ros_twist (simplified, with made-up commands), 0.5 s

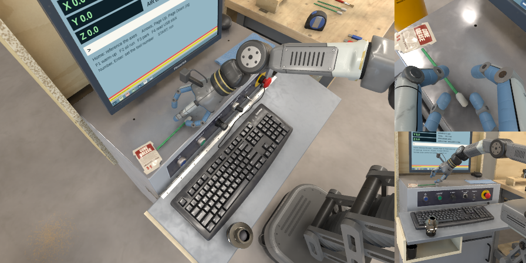R 646 274 1013, 45 54 -71, 23 -84 -50, 42, tips 0 -28 123, 27 0 123, 0 27 123, -27 0 123. Camera 392 498 1498, 34 -37 -86, -75 -66 -1

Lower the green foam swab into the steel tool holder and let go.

twist: {linear: {x: 0.001, y: -0.003, z: -0.005}, angular: {x: 0.01, y: -0.01, z: 0.03}}
gripper: {position: 0.042}
thumb: {thumb_x: 0.000, thumb_y: 0.000, thumb_z: 0.000}
index: {index_x: 0.000, index_y: 0.000, index_z: 0.000}
middle: {middle_x: 0.000, middle_y: 0.000, middle_z: 0.000}
ring: {ring_x: 0.000, ring_y: 0.000, ring_z: 0.000}
